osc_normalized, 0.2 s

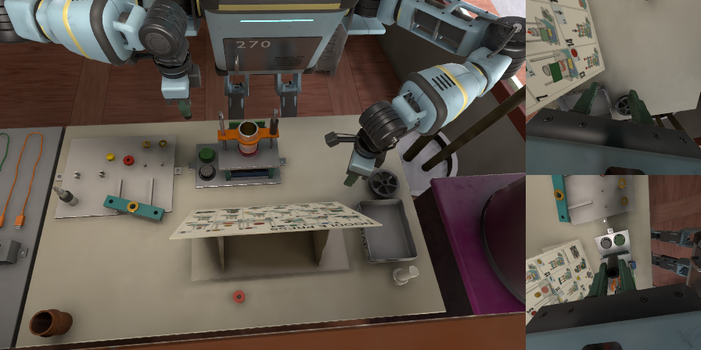R 335 -220 272, 0 0 -100, -100 -1 0, 19. L 459 183 144, 0 0 -100, -91 42 0, 54. Base. Camera 808 -98 866, -44 6 -90, 7 100 4

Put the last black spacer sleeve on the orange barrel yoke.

[0.013, 0.212, 0.159, 0.000, 0.000, 0.000, 0.99, 0.000, 0.000, 0.000, 0.000, 0.000, 0.000, 0.02, 0.000, 0.000, 0.000]
